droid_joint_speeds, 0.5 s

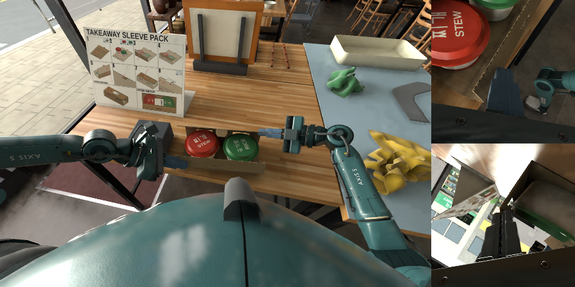R joints 16 24 -12 94 -93 66 70, 501 -105 79, 31 89 -34, -73 -1 -68, 1. L joints 68 74 -101 130 -95 23 -26, 348 134 76, 24 -72 -65, -95 -32 0, 0. Torso joints 386. Base. Head 7 52. Camera 104 9 507, 61 7 -79, 11 -99 0

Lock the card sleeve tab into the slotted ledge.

[-0.03, -0.01, 0.02, 0.00, 0.02, -0.03, -0.14, 1.00, 0.14, -0.12, -0.01, -0.20, 0.33, 0.06, -0.23, 1.00, 0.000, 0.000, 0.000, 0.000, 0.00, 0.00]
